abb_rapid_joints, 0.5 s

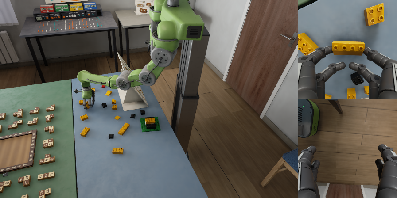R joints 89 2 41 67 125 141 104, 88 -646 121, 0 0 -100, 38 -93 0, 126, tips 18 -74 147, 18 74 147, -18 74 147, -18 -74 147. L joints -21 27 24 37 147 105 -107, 578 0 41, 0 -1 -100, -9 -100 0, 57, tips 18 38 146, 18 -35 146, -18 -11 140, -18 11 140. Torso joints 766. Base. Camera 196 1147 1074, -3 -76 -65, -100 2 2
T_ROB_R: MoveAbsJ [89.2,2.1,40.7,66.9,125.0,141.3,103.8], vmax, fine, tool0;
T_ROB_R: g_MoveTo 126.1;
T_ROB_R: Set_thumb [18.4,-73.8,146.7];
T_ROB_R: Set_index [18.4,73.7,146.7];
T_ROB_R: Set_middle [-18.4,73.7,146.7];
T_ROB_R: Set_ring [-18.4,-73.7,146.7];
T_ROB_L: MoveAbsJ [-21.4,26.7,23.6,37.3,146.9,105.5,-106.8], vmax, fine, tool0;
T_ROB_L: g_MoveTo 57.4;
T_ROB_L: Set_thumb [18.3,37.9,146.5];
T_ROB_L: Set_index [18.4,-35.5,146.2];
T_ROB_L: Set_middle [-18.4,-11.2,140.1];
T_ROB_L: Set_ring [-18.4,11.1,140.1];
Set_torso [765.5];
Set_base [0.0,0.0,0.0];

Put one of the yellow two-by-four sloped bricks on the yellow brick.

T_ROB_R: Set_index [18.4,73.6,146.7];
T_ROB_R: Set_middle [-18.4,73.6,146.7];
T_ROB_R: Set_ring [-18.4,-73.6,146.7];
T_ROB_L: MoveAbsJ [-21.4,24.7,28.2,38.8,144.0,111.4,-109.8], vmax, fine, tool0;
T_ROB_L: g_MoveTo 42.4;
T_ROB_L: Set_thumb [18.3,7.0,137.5];
T_ROB_L: Set_index [18.4,6.5,131.2];
T_ROB_L: Set_middle [-18.4,2.1,135.6];
T_ROB_L: Set_ring [-18.4,-2.2,135.6];
Set_base [0.1,-0.1,0.0];
